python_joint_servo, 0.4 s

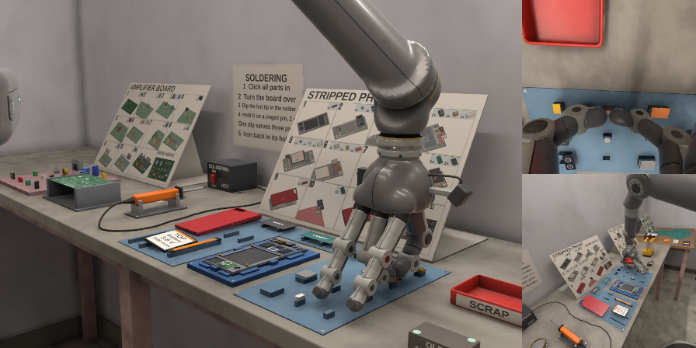R joints -23 64 -38 92 40 51 104, 642 -39 14, 0 1 -100, -93 -37 0, 2, tips 0 -15 158, 30 124 158, 0 11 160, -30 118 163. Torso joints 831. Base. Camera 204 -671 308, 35 92 -19, 94 -35 0
arm.servo_j([-0.404, 1.109, -0.664, 1.613, 0.698, 0.895, 1.824])
arm.gripper.move(0.002)
arm.move_thumb(0.000, -0.015, 0.158)
arm.move_index(0.030, 0.124, 0.158)
arm.move_middle(0.000, 0.011, 0.160)
arm.move_ring(-0.030, 0.118, 0.163)
torso.move(0.831)
base.move(0.000, 0.000, 0.000)

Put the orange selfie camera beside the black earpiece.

arm.servo_j([-0.406, 1.105, -0.666, 1.616, 0.695, 0.897, 1.824])
arm.gripper.move(0.000)
arm.move_thumb(0.000, -0.014, 0.157)
arm.move_index(0.030, 0.118, 0.163)
arm.move_middle(0.000, 0.008, 0.159)
arm.move_ring(-0.030, 0.120, 0.161)
